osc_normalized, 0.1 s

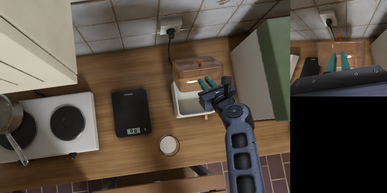R 212 677 299, -15 69 -71, 98 22 0, 14. Camera -19 532 1156, 1 14 -99, 99 -14 -1

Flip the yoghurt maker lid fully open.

[0.000, 0.115, 0.009, -0.021, -0.007, 0.001, 0.74]
